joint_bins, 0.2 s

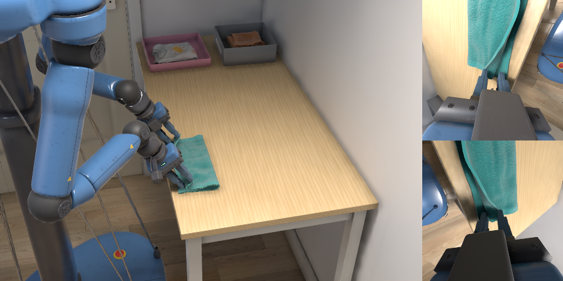R joints -47 -33 129 -25 -72 -41, 311 -102 36, 56 0 -83, 83 1 56, 23. L joints -44 -36 130 -25 -70 -42, 305 119 36, 56 0 -83, -83 -1 -56, 24. Torso joints 667. Base. Camera 149 -1323 1093, 16 79 -60, 98 -20 0

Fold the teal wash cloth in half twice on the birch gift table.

128 128 140 139 107 121 64 130 128 140 141 108 119 64 128 128 128 128
